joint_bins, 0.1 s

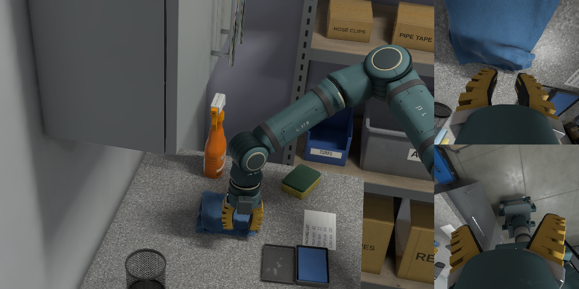R joints -43 37 -10 104 -14 52 44, 459 75 248, 0 0 -100, 0 -100 0, 87. L joints 22 66 -85 109 80 61 -115, 175 624 45, -3 -1 -100, 29 -96 0, 33. Torso joints 185. Camera -905 384 1058, 78 22 -59, 31 -95 5

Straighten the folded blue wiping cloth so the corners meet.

128 128 128 128 128 128 128 254 127 127 127 127 128 129 138 89 128
